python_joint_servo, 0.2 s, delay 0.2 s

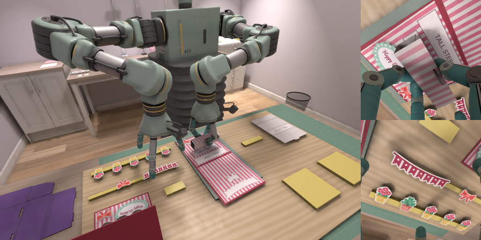R joints 103 59 -120 110 -119 87 -62, 444 -358 81, 0 -7 -100, -6 -100 7, 142, tips 0 -81 147, 70 40 147, -70 40 146. L joints 85 -14 -99 72 -122 97 56, 435 -176 63, 0 0 -100, 100 -3 0, 20, tips 0 26 147, 7 -11 142, -8 -11 142. Torso joints 376. Base. Camera 850 -472 459, -76 37 -53, 47 88 -6
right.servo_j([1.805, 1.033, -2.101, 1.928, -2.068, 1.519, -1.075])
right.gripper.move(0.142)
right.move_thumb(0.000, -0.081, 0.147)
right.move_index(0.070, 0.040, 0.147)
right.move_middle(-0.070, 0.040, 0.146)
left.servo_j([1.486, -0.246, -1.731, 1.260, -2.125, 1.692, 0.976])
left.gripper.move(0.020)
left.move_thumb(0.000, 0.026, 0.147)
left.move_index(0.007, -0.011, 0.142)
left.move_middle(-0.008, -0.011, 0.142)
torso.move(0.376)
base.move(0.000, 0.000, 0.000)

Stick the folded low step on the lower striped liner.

right.servo_j([1.805, 1.032, -2.101, 1.928, -2.069, 1.519, -1.074])
right.move_index(0.070, 0.040, 0.146)
left.servo_j([1.462, -0.249, -1.743, 1.252, -2.138, 1.674, 0.982])
left.gripper.move(0.005)
left.move_thumb(0.000, 0.013, 0.142)
left.move_index(0.008, -0.005, 0.140)
left.move_middle(-0.008, -0.005, 0.141)
